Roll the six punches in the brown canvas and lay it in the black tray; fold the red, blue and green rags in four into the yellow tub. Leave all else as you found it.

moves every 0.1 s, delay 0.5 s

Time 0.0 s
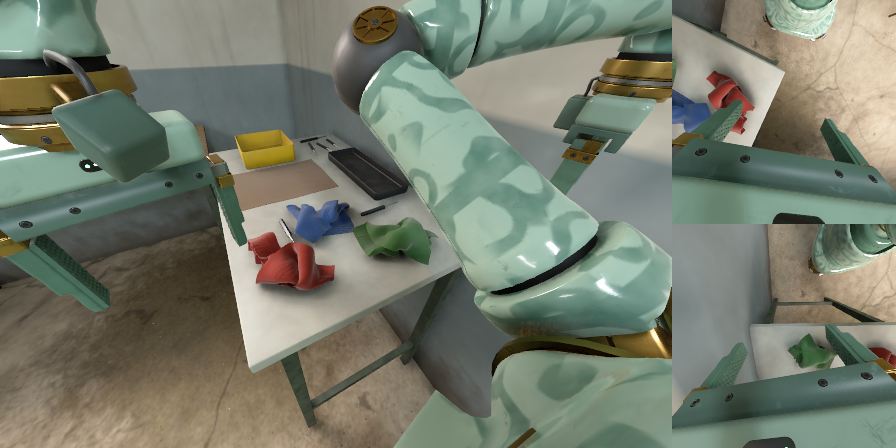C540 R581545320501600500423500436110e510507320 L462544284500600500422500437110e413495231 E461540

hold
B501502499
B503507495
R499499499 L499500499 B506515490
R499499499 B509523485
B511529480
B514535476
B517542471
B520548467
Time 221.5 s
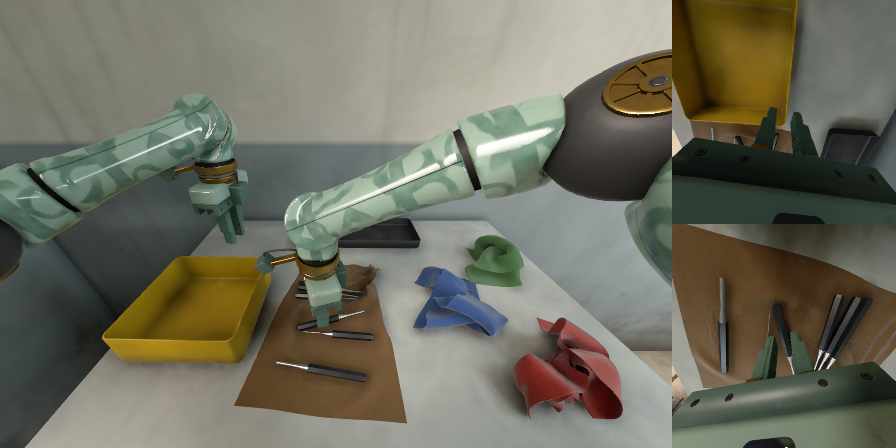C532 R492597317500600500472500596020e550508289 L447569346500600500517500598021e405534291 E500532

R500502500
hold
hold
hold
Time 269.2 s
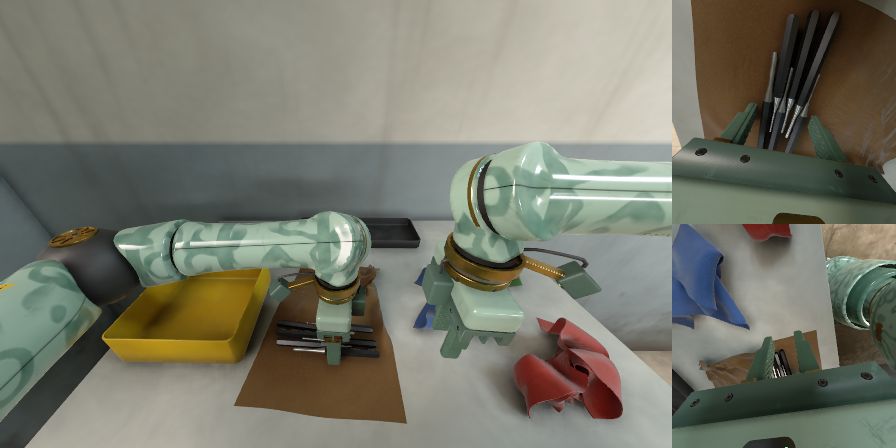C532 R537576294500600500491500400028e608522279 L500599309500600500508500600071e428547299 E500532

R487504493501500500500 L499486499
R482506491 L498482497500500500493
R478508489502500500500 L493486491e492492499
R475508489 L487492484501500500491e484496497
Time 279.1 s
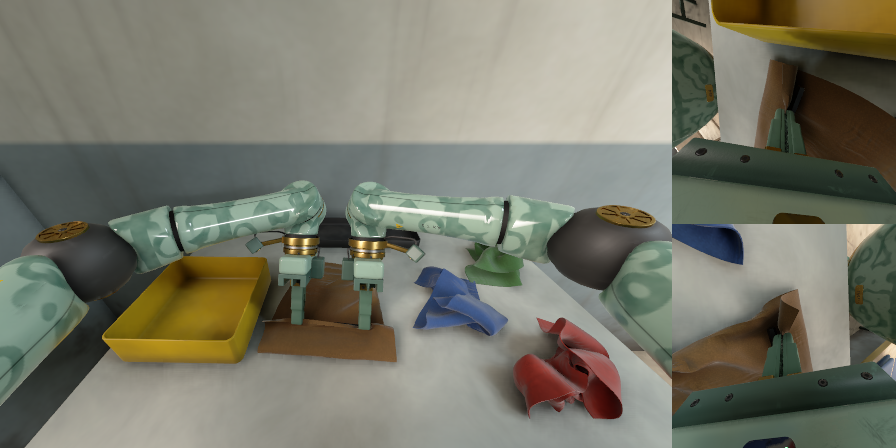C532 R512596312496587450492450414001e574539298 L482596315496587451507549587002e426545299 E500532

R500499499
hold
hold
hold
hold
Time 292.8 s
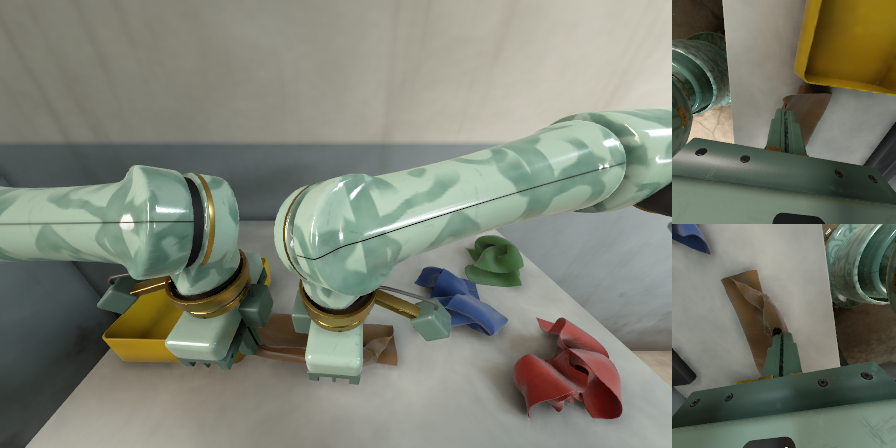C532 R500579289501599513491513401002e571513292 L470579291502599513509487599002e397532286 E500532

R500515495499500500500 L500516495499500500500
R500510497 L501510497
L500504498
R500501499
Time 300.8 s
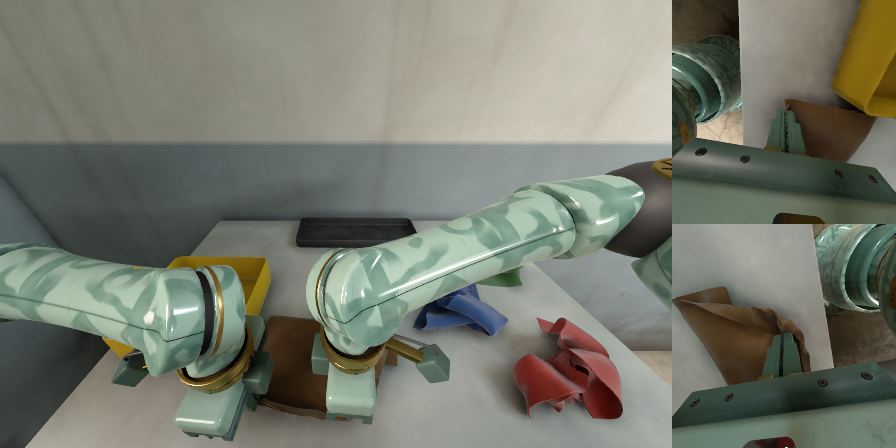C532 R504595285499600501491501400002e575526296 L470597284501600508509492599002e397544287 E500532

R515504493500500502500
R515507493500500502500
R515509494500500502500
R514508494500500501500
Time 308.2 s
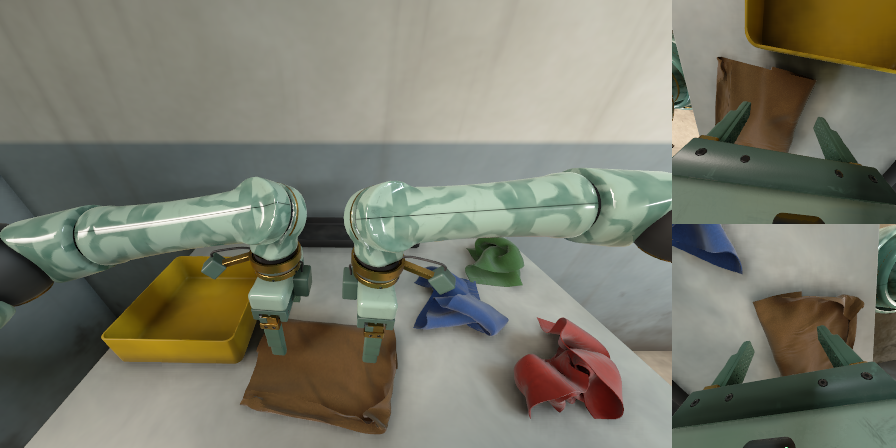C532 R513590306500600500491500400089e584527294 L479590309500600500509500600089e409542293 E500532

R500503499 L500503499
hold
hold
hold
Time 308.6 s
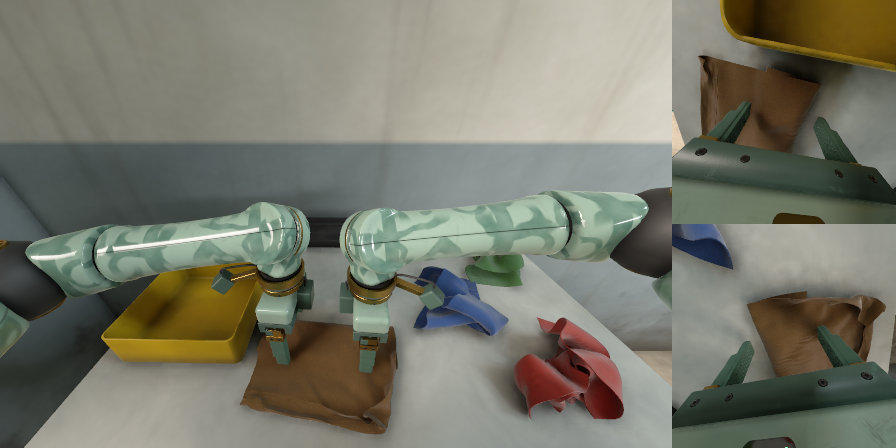C532 R512598307501600500491500400089e583533295 L480598310500600500509500600089e409548294 E500532

R500499500500500500496 L500499500500500500496
hold
hold
hold
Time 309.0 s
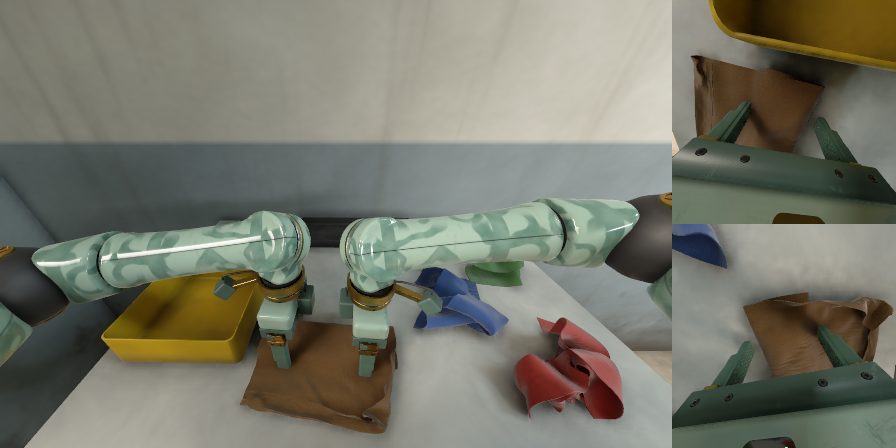C532 R512601307500600500491500400089e583534295 L480600310500600500509500600089e409550293 E500532

R500500499500500500497 L500499499500500500497
hold
R500500499500500500497 L500500499500500500497
hold
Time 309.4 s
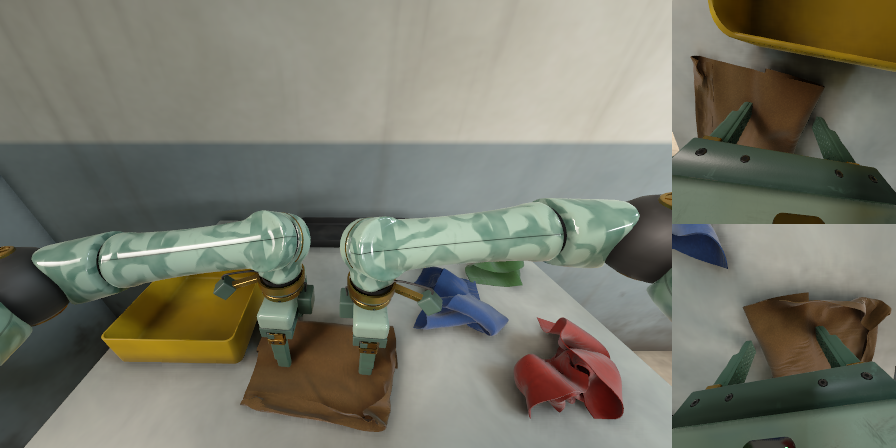C532 R512600307500600500491500400085e583534295 L480600310500600500509500600085e409550293 E500532

R500499500500500500496 L500500499500500500496
L500499500
R500499499500500500497 L500499500500500500497
hold
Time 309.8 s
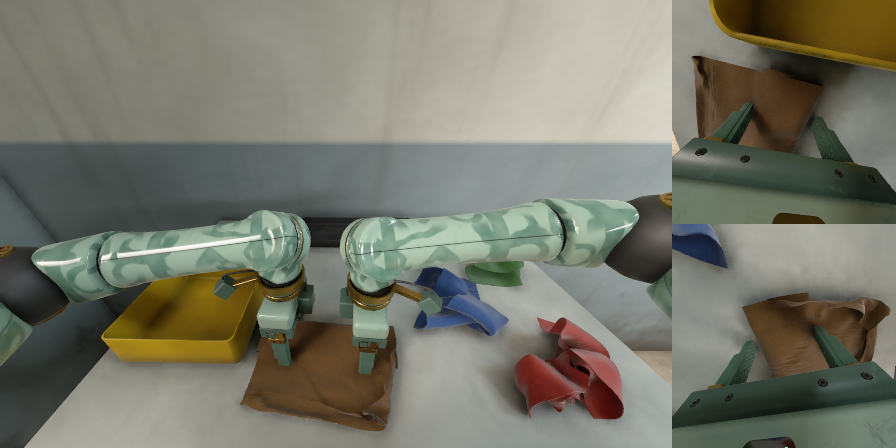C532 R512601307500600500491500400082e583534295 L480600310500600500509500600082e409549293 E500532

hold
R500500500500500500497 L500500499500500500497
hold
R500499500500500500497 L500499499500500500497
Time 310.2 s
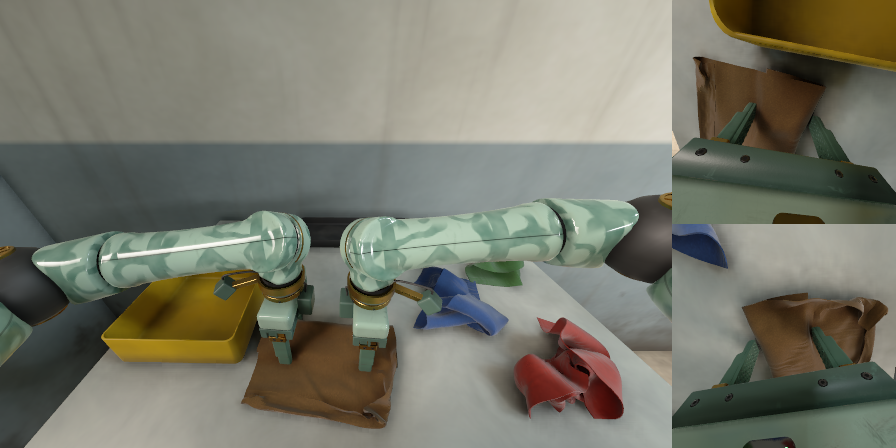C532 R512601307500600500491500400075e583534295 L480600310500600500509500600075e409550293 E500532

R500499499
R500499499501500500497 L500499500500500500497
hold
hold
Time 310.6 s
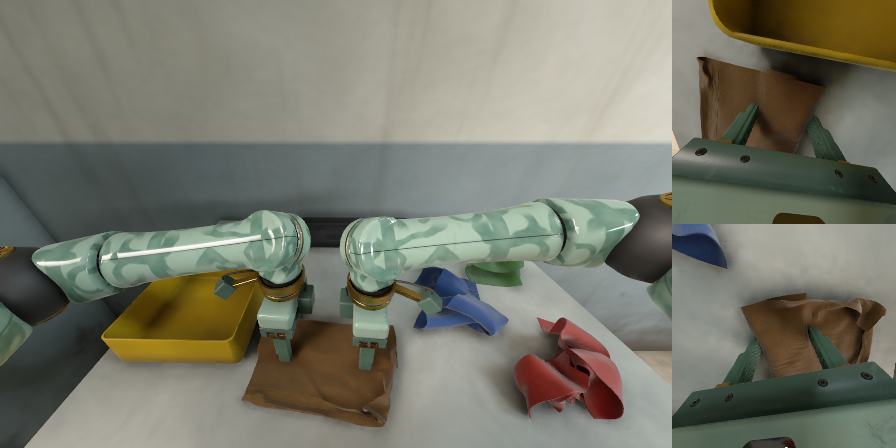C532 R512601307500600500491500400069e583534295 L480600310500600500509500600069e409550293 E500532

hold
R500500500500500500497 L500500499500500500497
hold
hold
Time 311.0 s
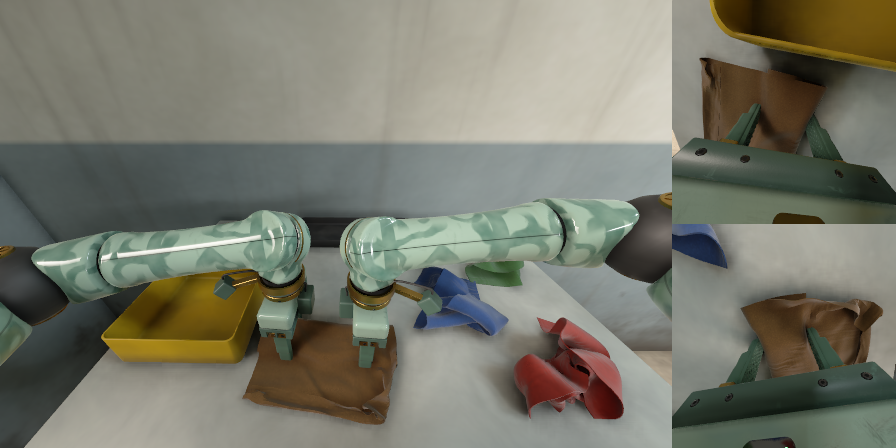C532 R512601307500600500491500400063e583534295 L480600310500600499509500600063e409549293 E500532

R500499499
hold
hold
hold
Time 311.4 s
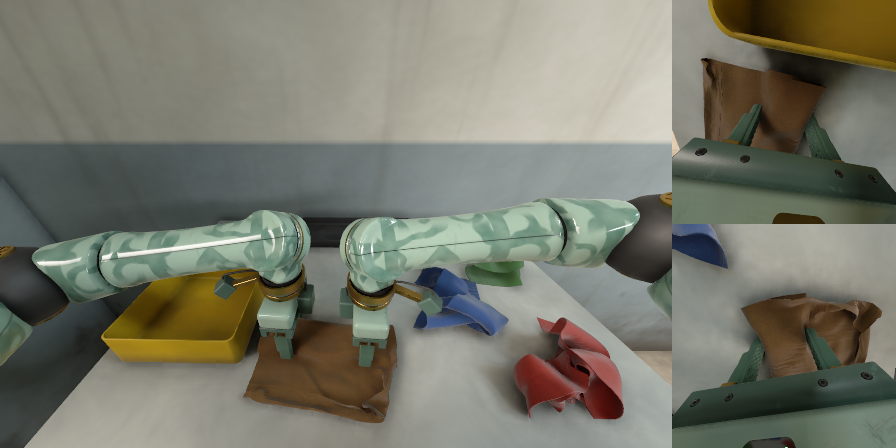C532 R512601307500600500491500400060e583534295 L480600310500600499509501600060e409550294 E500532

hold
hold
hold
hold
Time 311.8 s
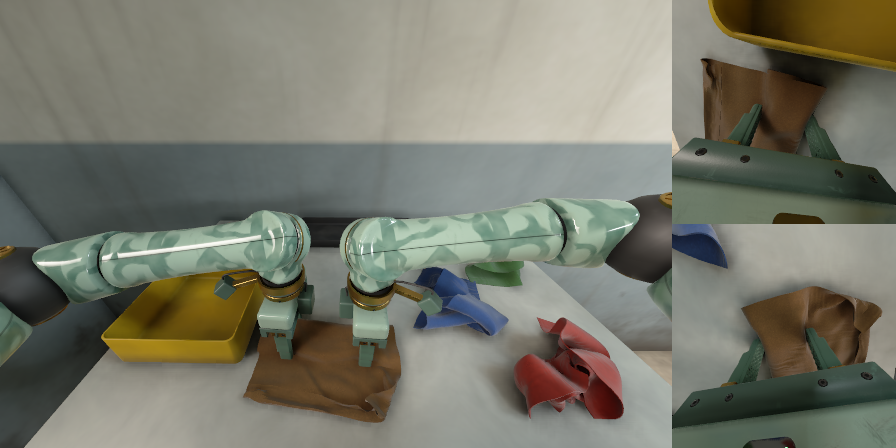C532 R512600307500600500491500400060e583534295 L480600310500600499509501600060e409550293 E500532

hold
hold
hold
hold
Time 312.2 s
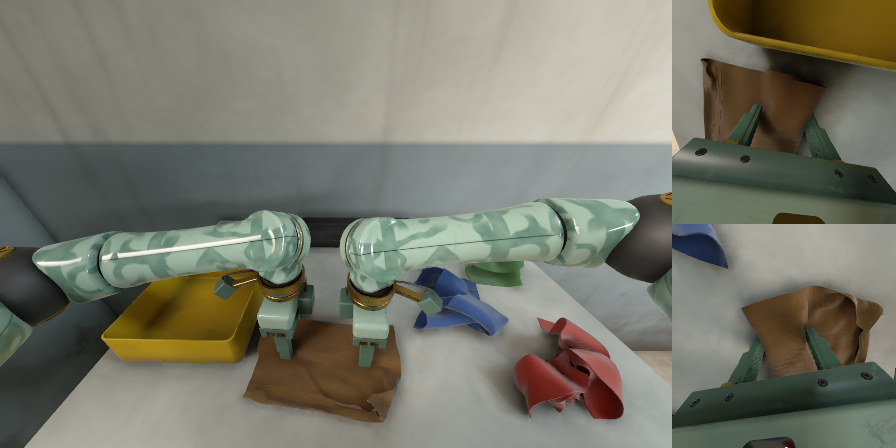C532 R512600307500600500491500400060e583534295 L480600310500600499509501600060e409550293 E500532

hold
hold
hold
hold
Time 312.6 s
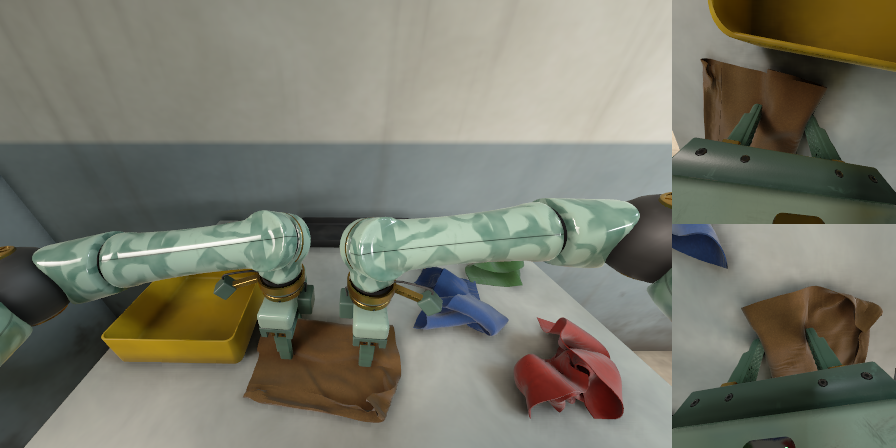C532 R512600307500600500491500400060e583534295 L480600310500600499509501600060e409550293 E500532

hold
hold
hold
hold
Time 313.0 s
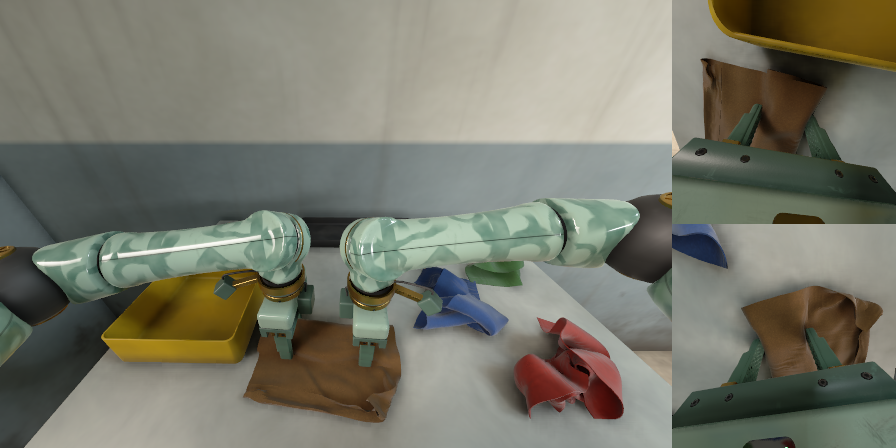C532 R512600307500600500491500400060e583534295 L480600310500600499509501600060e409550293 E500532

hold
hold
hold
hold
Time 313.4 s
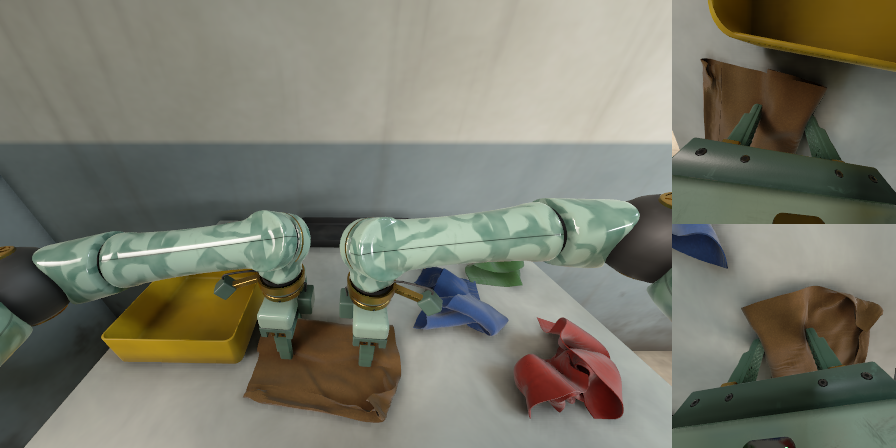C532 R512600307500600500491500400060e583534295 L480600310500600499509501600060e409550293 E500532

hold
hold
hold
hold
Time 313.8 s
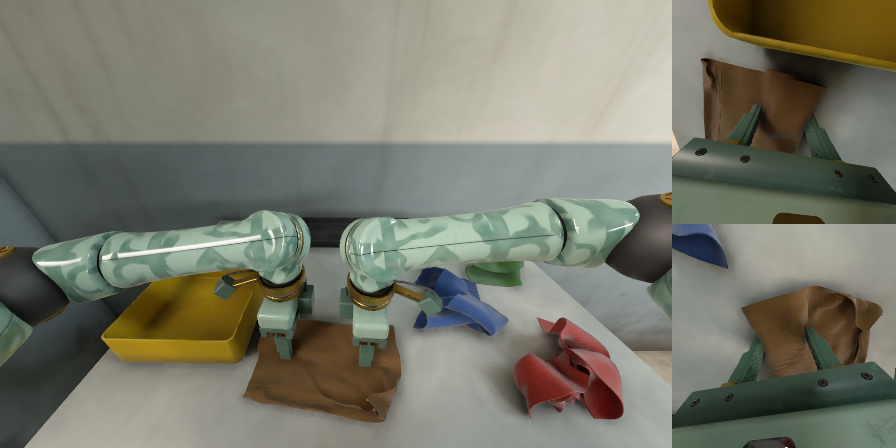C532 R512600307500600500491500400060e583534295 L480600310500600499509501600060e409550293 E500532

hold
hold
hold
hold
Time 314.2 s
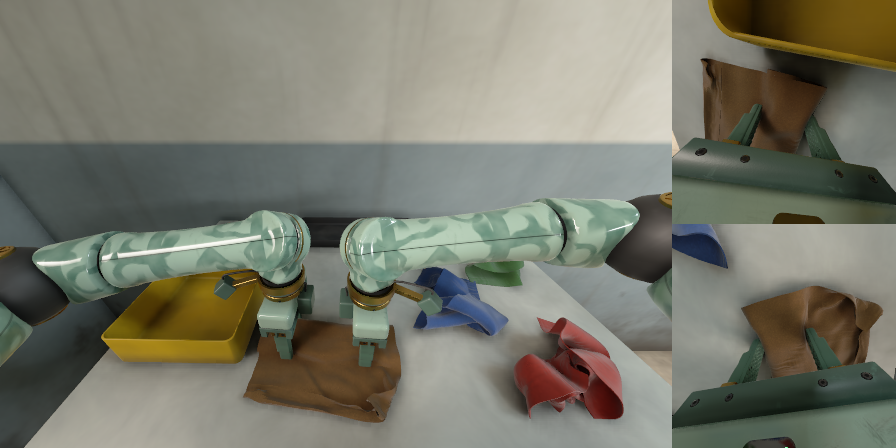C532 R512600307500600500491500400060e583534295 L480600310500600499509501600060e409550293 E500532

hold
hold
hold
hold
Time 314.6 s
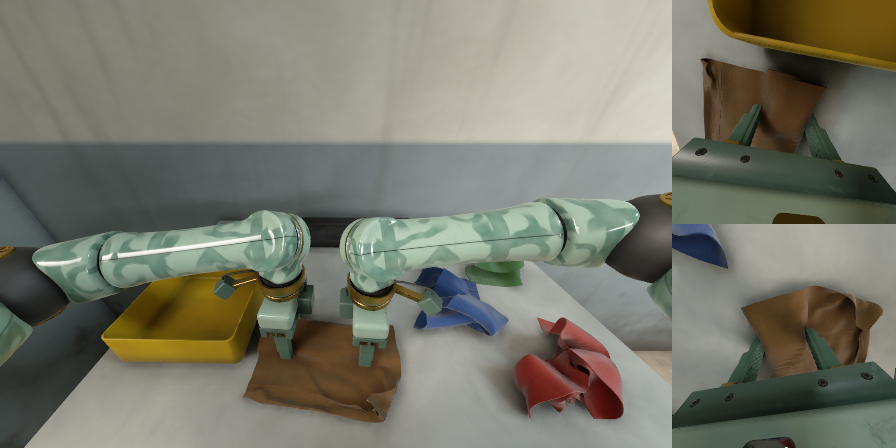C532 R512600307500600500491500400060e583534295 L480600310500600499509501600060e409550293 E500532

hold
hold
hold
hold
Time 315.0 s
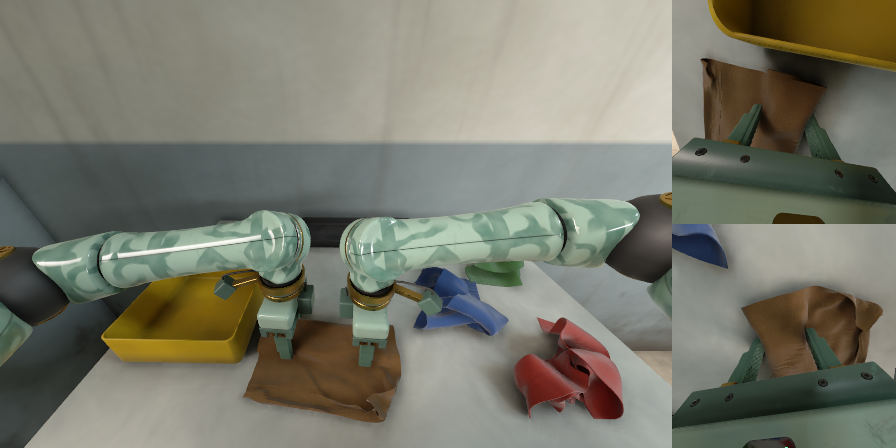C532 R512600307500600500491500400060e583534295 L480600310500600499509501600060e409550293 E500532

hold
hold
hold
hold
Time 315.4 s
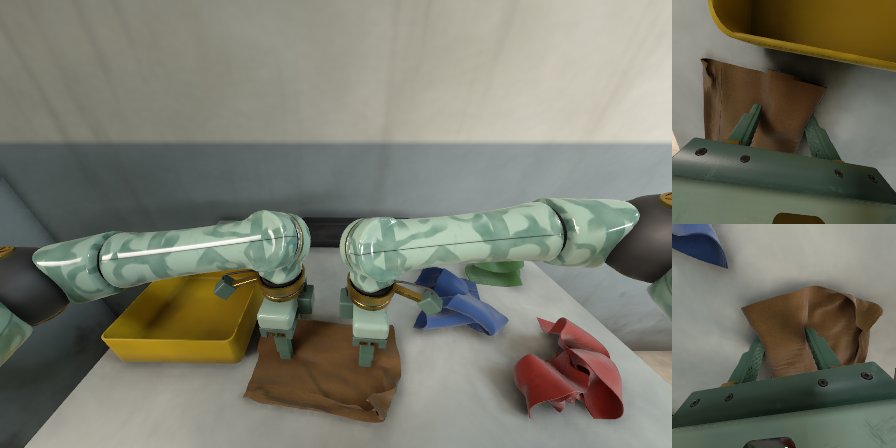C532 R512600307500600500491500400060e583534295 L480600310500600499509501600060e409550293 E500532

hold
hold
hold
R500500499500500500497 L500499499500500500497
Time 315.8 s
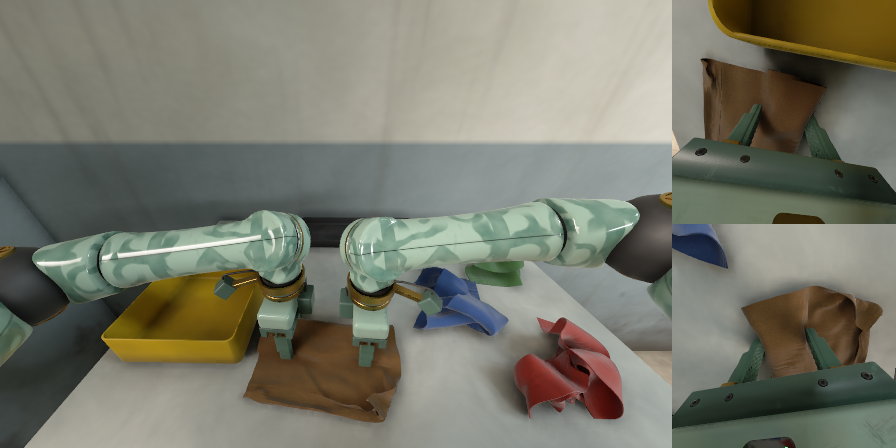C532 R512600307500600500491500400060e583534295 L480600310500600499509501600060e409550293 E500532

hold
R500499500500500500497 L500499500501500500497
R500499500
hold
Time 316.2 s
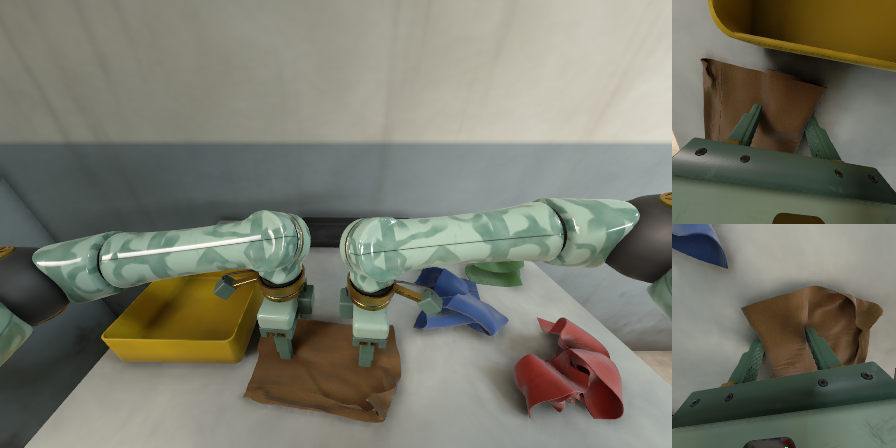C532 R512600307500600500491500400060e583534295 L480600310500600499509501600060e409550293 E500532

hold
R500500499500500500497 L500500499500500500497
hold
R500500499500500500497 L500500499500500500497
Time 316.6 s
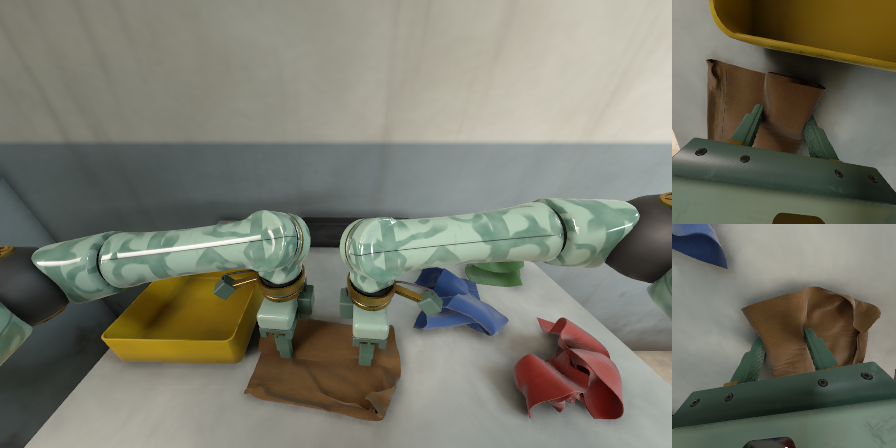C532 R512601307500600500491500400056e583534295 L480600310500600500509500600056e409549293 E500532

hold
hold
hold
hold
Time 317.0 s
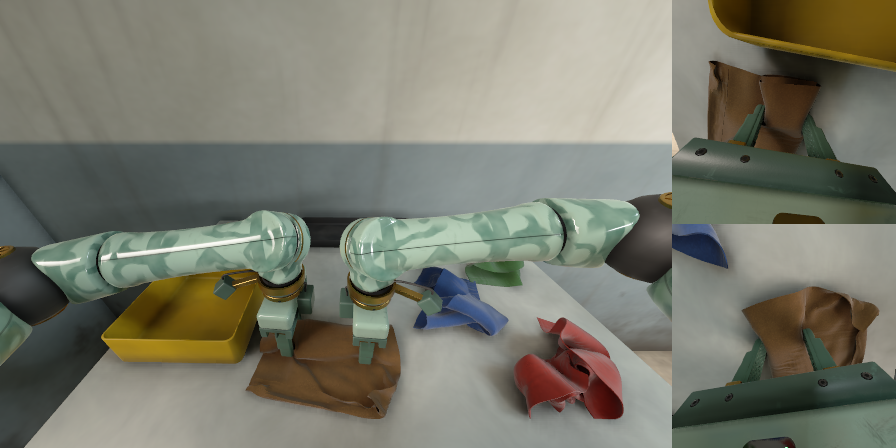C532 R512601307500600500491500400053e583534295 L480600310500600500509500600052e409549293 E500532

hold
hold
hold
hold
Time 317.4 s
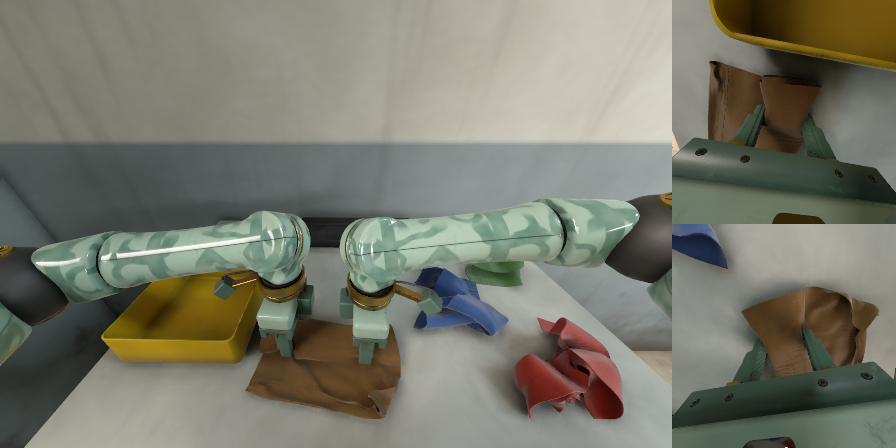C532 R512601307500600500491500400052e583534295 L480600310500600500509500600051e409549293 E500532

R500499500500500500497 L500499500500500500497
hold
R499499500500500500497
L500500499500500500497
R500500499500500501497
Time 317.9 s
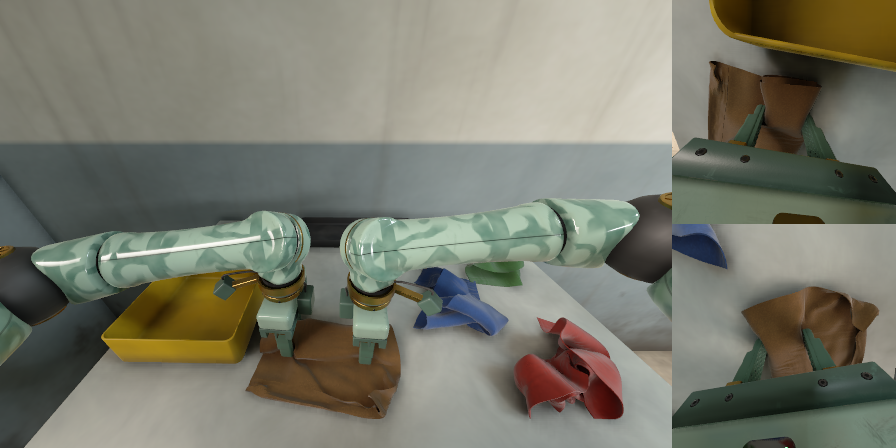C532 R512601307501600500491500400051e583534295 L480600310500600500509500600051e409549293 E500532

hold
R500499500500500500497
hold
R500499499501500500497
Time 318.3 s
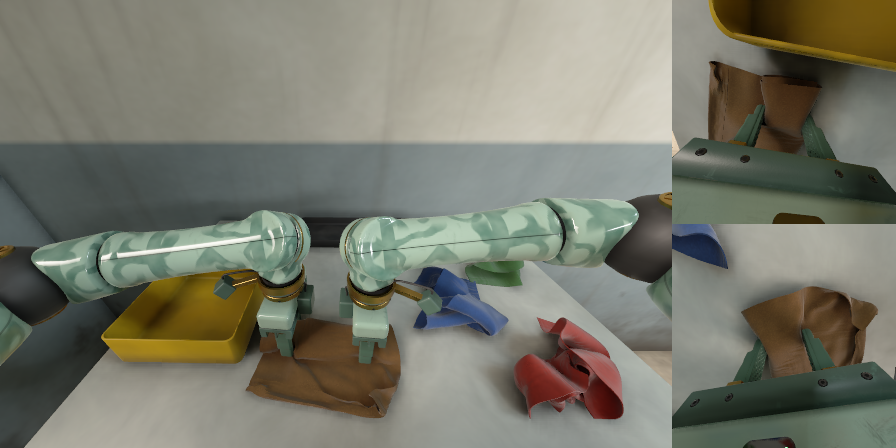C532 R512600307501600500491500400050e583534295 L480600310500600500509500600051e409549293 E500532

R500500499
R500500500500500500497
hold
R500499500500500500497 L500500500500499500497
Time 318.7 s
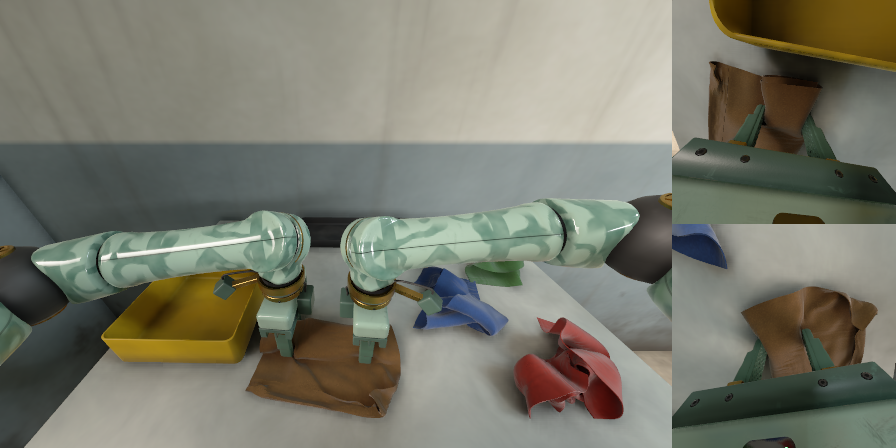C532 R512600307500600499491499400050e583534295 L480600310500600500509500600051e409549293 E500532

R500499499
R500500499501500500497 L500499500500500500497
hold
R500500500500500500497 L500499499500500500497
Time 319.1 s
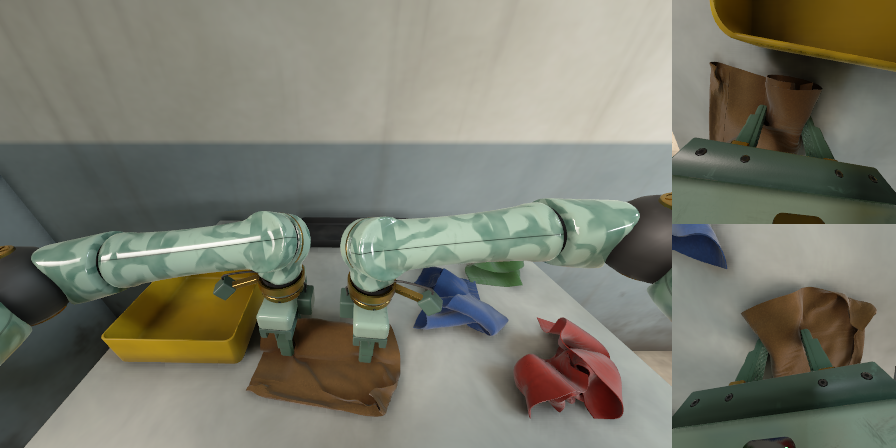C532 R512601307500600500491500400047e583534295 L480600310500600500509500600048e409549294 E500532

hold
R500500499500500500497 L500500499500500500497
L500500500
R500499499500500500497 L500499500500500500497
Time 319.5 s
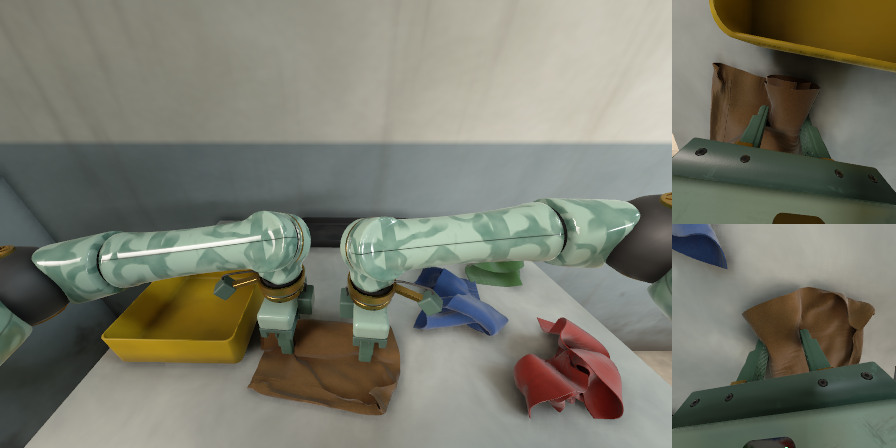C532 R512601307500600500491500400045e583534295 L480600310500600500509500600042e409549294 E500532

hold
L500500500500500500497
hold
R499500500500499500497 L500499499500500500497
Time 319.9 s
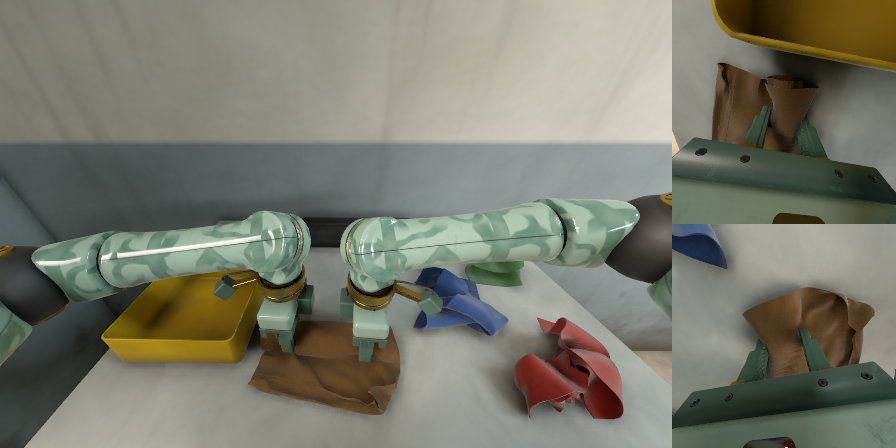C532 R512601307500600500491500400044e583534295 L480600310500600500509500600036e409549294 E500532

R499500500500499500497
R500499499500500500497
R500499499500500500497
R500499499500500500497
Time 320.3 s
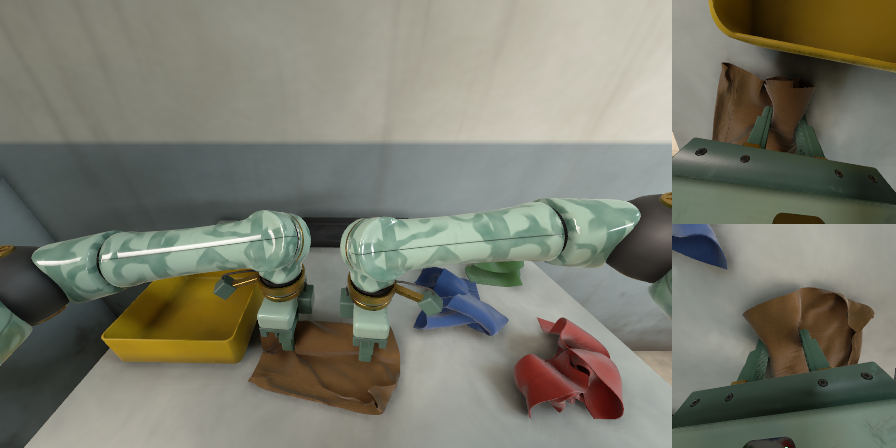C532 R512600307500600500491500400044e583534295 L480600310500600500509500600032e409549294 E500532

R500500499500500500497
R500500499500500500497
R500500500500500500497
R500499500500500500497
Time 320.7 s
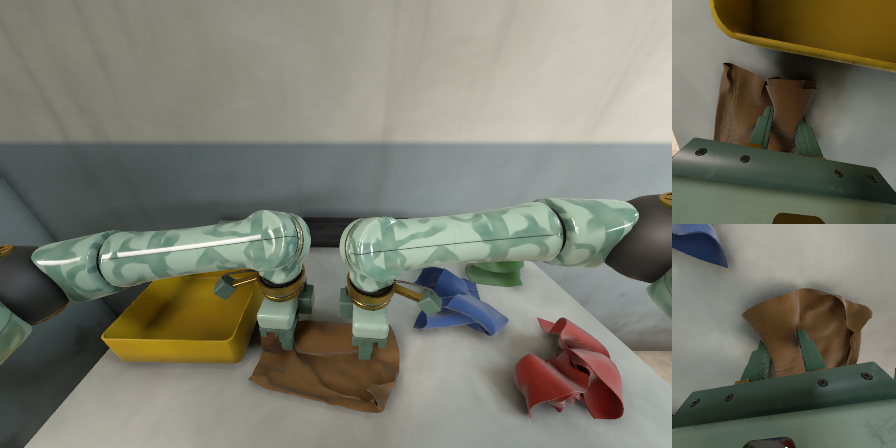C532 R512600307500600500491500400037e583534295 L480600310500600500509500600029e409549293 E500532

hold
hold
hold
hold
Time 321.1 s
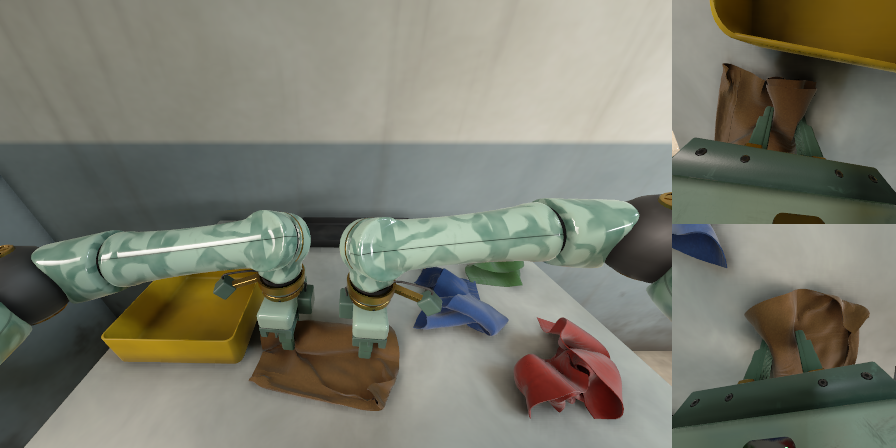C532 R512601307500600500491500400032e583534295 L480600310500600500509500600029e409549294 E500532

hold
hold
hold
hold
hold
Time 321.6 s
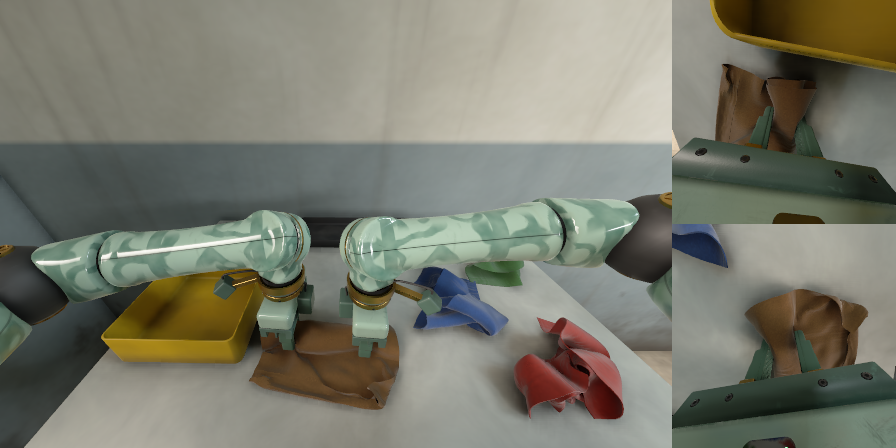C532 R512600307500600500491500400031e583534295 L480600310500600500509500600029e409549294 E500532

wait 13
R500500499500500500497 L500500499500500500497
hold
R500500499500500500497 L500500500500500500497
hold
R500500499500500500497 L500500500501500500497
hold
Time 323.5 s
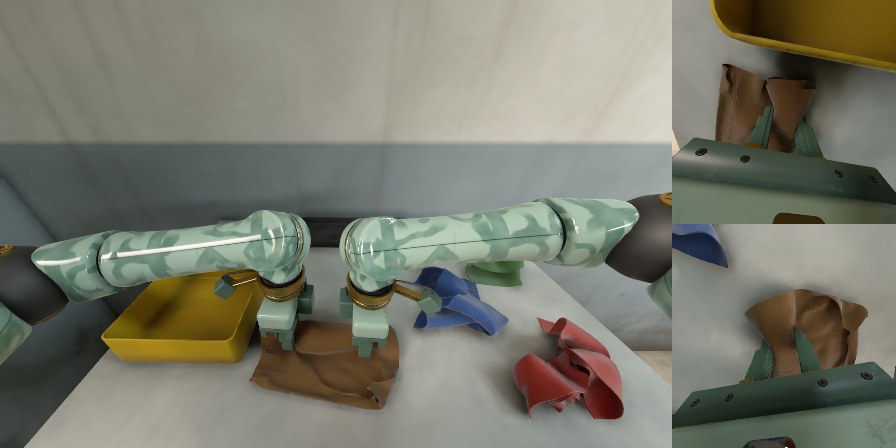C532 R512600307500600500491500400031e583534295 L480600310500600500509500600029e409549294 E500532

L500500499500499500497
hold
hold
hold
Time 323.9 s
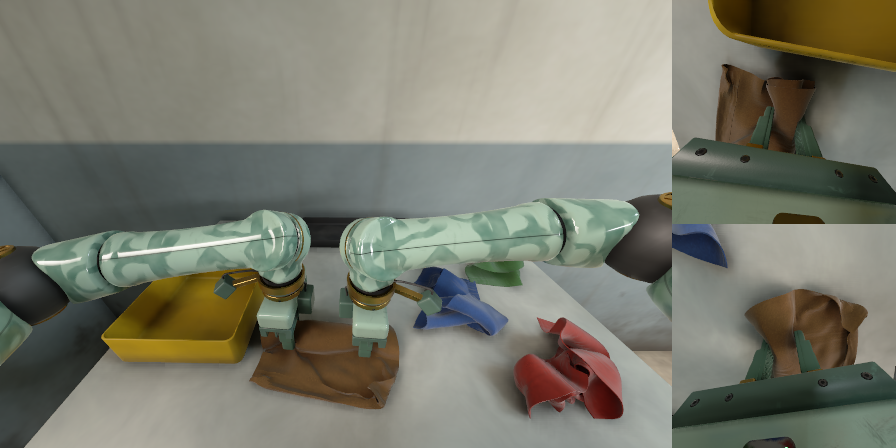C532 R512600307500600500491500400030e583534295 L480600310500600499509501600028e409549294 E500532

hold
R500497500500500500496 L500497500500500500505
R500494500 L500494500
R500490499500500500505 L500490500
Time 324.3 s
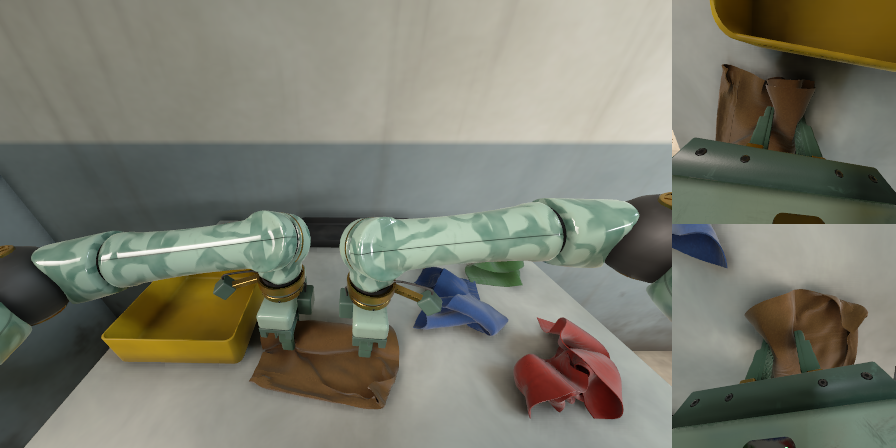C532 R512600307500600500491500400030e583534295 L480600310500600500509500600028e409549293 E500532

R500487499 L501487500500499500505
R500484500500500500505 L501484501500500500505
R500482502500500500505 L500482502500500500505
R500481503500500500505 L500481502500500500505e501491500
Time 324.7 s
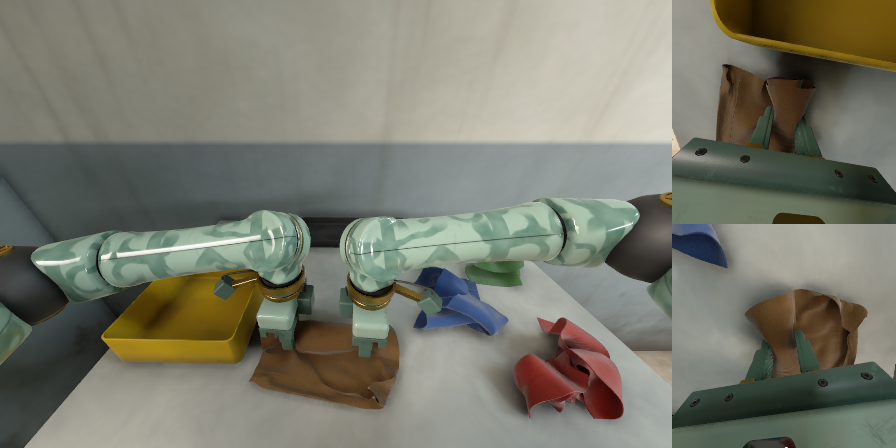C532 R512600307500600500491500400029e583534295 L480599309500600499509501600027e409549293 E500532

R500482504500500500505 L500481504500500500505
R500482506500500500505 L500482506500500500505
R500482506500500500506 L500482506
R500485505 L500485505
